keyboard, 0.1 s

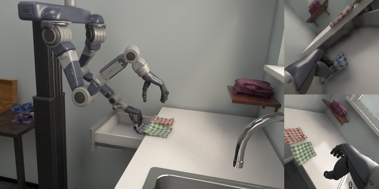R 69 315 1121, 0 100 0, 98 0 19, 65, tips 15 7 124, 21 87 126, 4 86 125, -12 87 122, -28 89 109. L 4 627 1586, 33 94 -9, -91 35 24, 0, tips 14 -37 125, 22 -51 126, 2 -50 126, -13 -47 122, -28 -49 109. Base. Camera 1442, 1 25 97, 100 -5 0

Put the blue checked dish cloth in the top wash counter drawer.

L> f3
